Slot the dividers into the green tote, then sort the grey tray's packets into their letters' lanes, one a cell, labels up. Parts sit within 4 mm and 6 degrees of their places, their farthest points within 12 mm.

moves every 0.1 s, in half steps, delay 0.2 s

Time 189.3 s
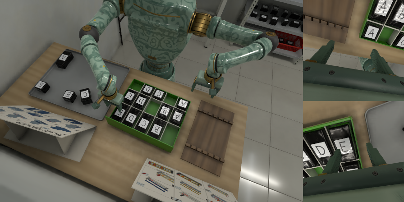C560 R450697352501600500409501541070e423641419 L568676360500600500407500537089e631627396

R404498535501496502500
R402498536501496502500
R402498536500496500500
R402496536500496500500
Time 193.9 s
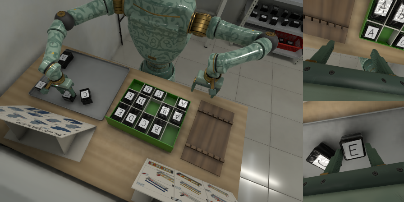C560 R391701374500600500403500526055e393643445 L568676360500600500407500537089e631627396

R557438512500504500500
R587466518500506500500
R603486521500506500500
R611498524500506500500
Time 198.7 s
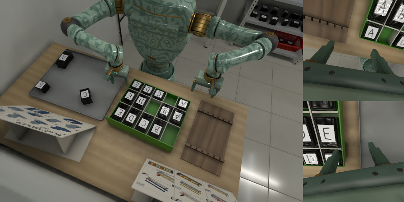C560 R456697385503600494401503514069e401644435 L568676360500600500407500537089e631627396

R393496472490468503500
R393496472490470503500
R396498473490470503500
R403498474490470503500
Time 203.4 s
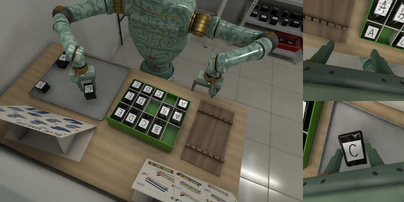C560 R432690370503598482402500482056e394639444 L568676360500600500407500537089e631627396

R605500483500524500500
R604500485499522498500
R604502485499522498500
R601502484500524500500
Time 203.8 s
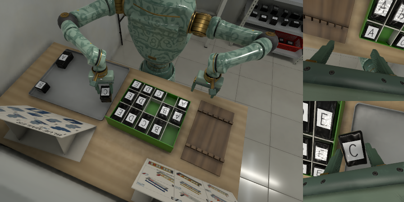C560 R451691367500598482400500498056e405640431 L568676360500600500407500537089e631627396

R603502483500524500500
R603500483499522498500
R602500486499522498500
R602500486498524501500
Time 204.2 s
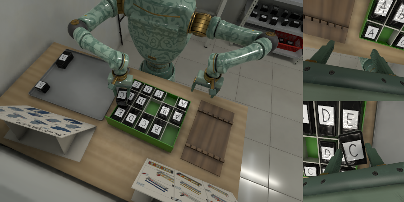C560 R475691362497598483401500517056e420640420 L568676360500600500407500537089e631627396

R601502484498524501500
R601500484497522499500
R593500486497520499500
R583500489497518499500
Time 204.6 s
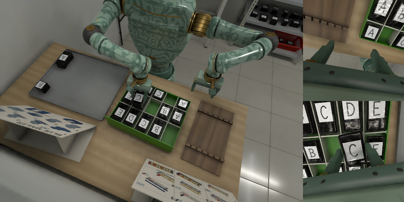C560 R496692359494598483406500534056e440640412 L568676360500600500407500537089e631627396

R560500491499514498500
R536498496500508500500
R514498498
R504498500
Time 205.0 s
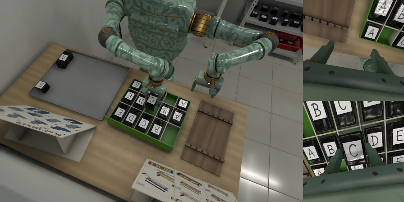C560 R507692357492598483409499542056e455640410 L568676360500600500407500537089e631627396

R500498500499500498500
hold
R498500501
R500506500
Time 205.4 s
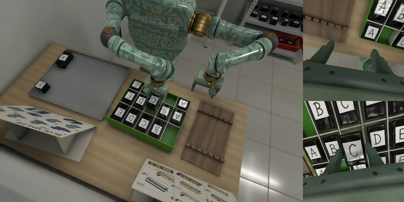C560 R508692357492598483409500542056e456640410 L568676360500600500407500537089e631627396

R498516496
R498532496
R499546498
R501550502
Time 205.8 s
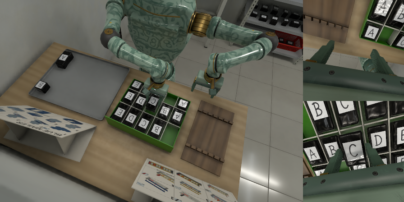C560 R507696356492598483409500542056e456642410 L568676360500600500407500537089e631627396

R501546502
R501534502e503530501
R501520502500502500505
R498508501
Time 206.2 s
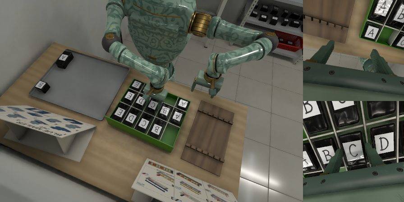C560 R507707356492598483409500542057e456649411 L568676360500600500407500537089e631627396

R498502501500500500500
hold
R501498502
R500488500
R499476503
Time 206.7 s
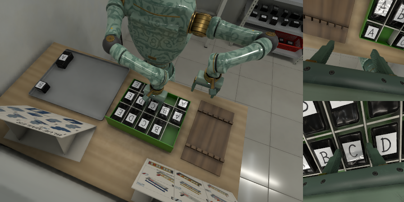C560 R507707356492598483409500542061e456650411 L568676360500600500407500537089e631627396

R492458506
R481446511502500499500
R452458530502498499500
R424482546504498498509
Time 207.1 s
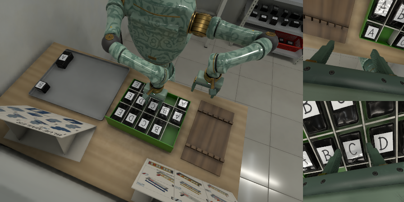C560 R506699357492598484409500542061e453645410 L568676360500600500407500537089e631627396

R407496556504498498500
R405498557504496500500
R405498557504496500500
R405500557506498499500
